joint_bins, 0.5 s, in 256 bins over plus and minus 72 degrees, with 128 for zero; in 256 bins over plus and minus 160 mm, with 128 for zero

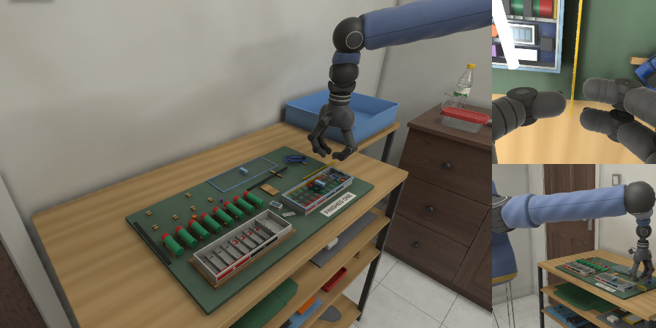R joints 110 62 -121 106 -75 6 133, 700 -483 61, 0 0 -100, 100 -2 0, 13, tips 0 -19 158, 15 17 160, -15 17 160. Torso joints 637. Base. Camera 288 308 520, 61 -61 -50, -70 -71 1

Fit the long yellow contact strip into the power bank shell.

126 128 128 127 129 126 129 22 128 128 128 128 128 128 128 128 128 128 128 128 128
